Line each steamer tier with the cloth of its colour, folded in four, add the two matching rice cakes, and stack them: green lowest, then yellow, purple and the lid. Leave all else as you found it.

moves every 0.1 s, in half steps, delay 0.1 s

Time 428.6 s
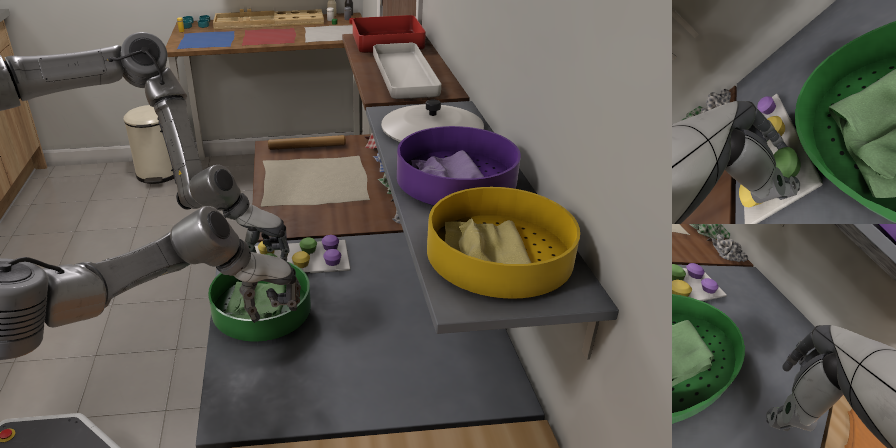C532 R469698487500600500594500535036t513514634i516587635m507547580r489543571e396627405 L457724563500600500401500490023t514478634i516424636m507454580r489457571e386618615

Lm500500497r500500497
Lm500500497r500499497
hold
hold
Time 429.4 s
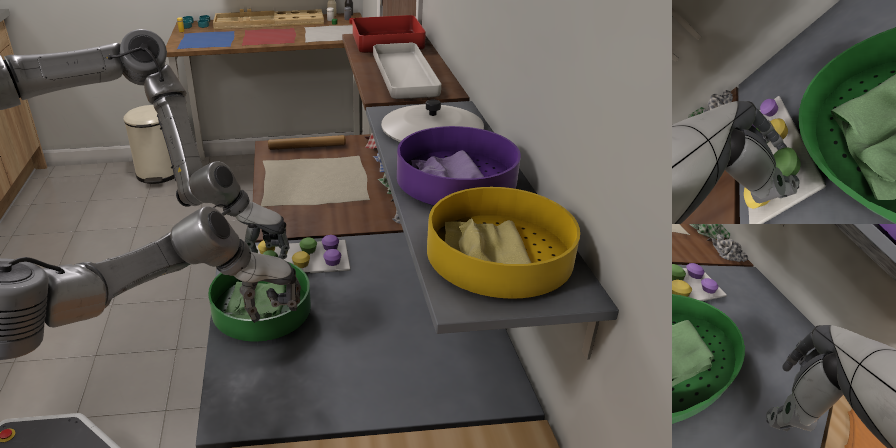C532 R469698487500600500594500535036t513514634i516587635m507547580r489543571e396627405 L457722564500600500401500490020t514476634i516426635m507453574r489456566e386617615

L497462497
L499456496t500496500e500470494
L497452494e500464492
L498450491t500496499i501504499e499464493
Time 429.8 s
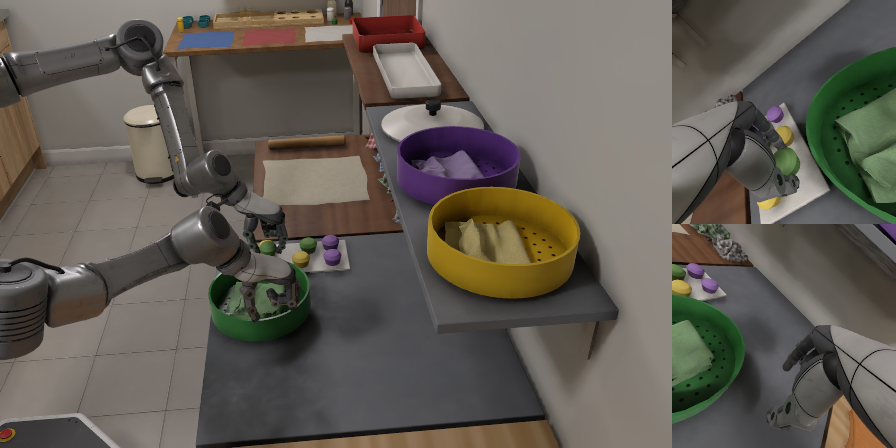C532 R469698487500600500594500535036t513514634i516587635m507547580r489543571e396627405 L457714563500600500401500490020t514475634i516426635m507452573r489456565e385611616

L497466494t500496499i501505499e502474490
Lt499496499
Lt499496500
Lt499496500
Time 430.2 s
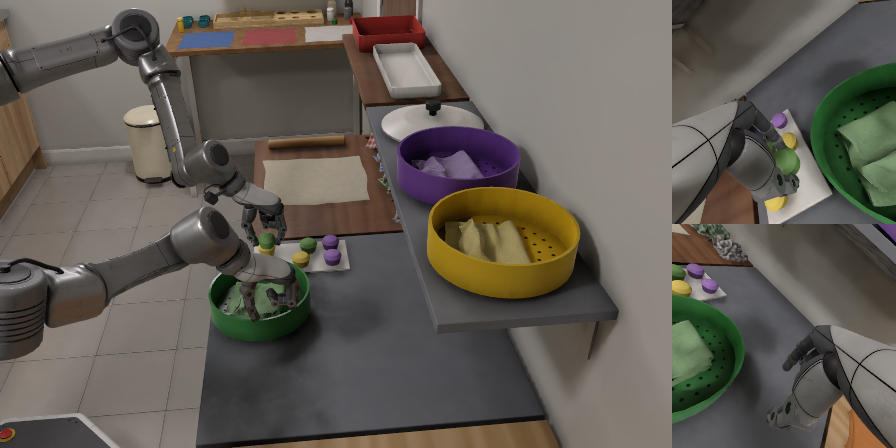C532 R469698487500600500594500535036t513514634i516587635m507547580r489543571e396627405 L457709562500600500401500490019t514475634i517427635m507452573r489456565e385605615

L499496496t499496499
L500490479500504500500t499496499
L501484459500510500500t499496499
L500484446500512500500t499496499
